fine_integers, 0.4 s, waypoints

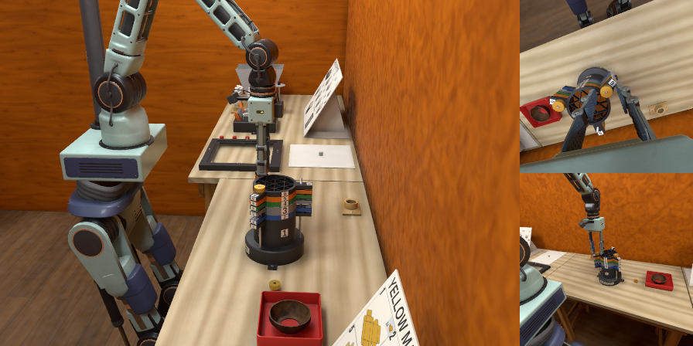R 419 -91 224, 0 0 -100, 6 100 0, 44. Base. Camera 505 -1315 718, -7 92 -39, 100 7 -1
41879,-9066,22377,1001,31380,17,4411,0,0,0

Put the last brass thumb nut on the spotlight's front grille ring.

41897,-9108,23172,997,31380,17,4414,0,0,0
